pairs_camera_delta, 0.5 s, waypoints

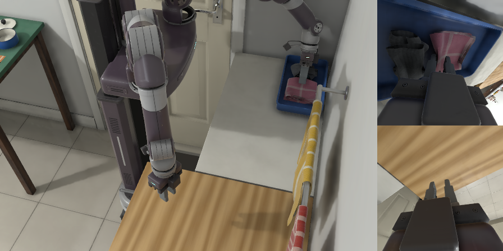R -64 206 1311, 4 66 75, -64 59 -49, 24. L 474 -191 1788, -7 91 42, -27 39 -88, 22. Base. Camera 2070, -4 -66 -75

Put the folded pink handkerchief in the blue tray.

R: position x=+0 y=+0 z=+0 | L: position x=+2 y=-8 z=-2 rotation rx=+0.3 ry=+0.0 rz=-0.1 grip=+6 | base forward=+0 left=+0 turn_left=+0.0
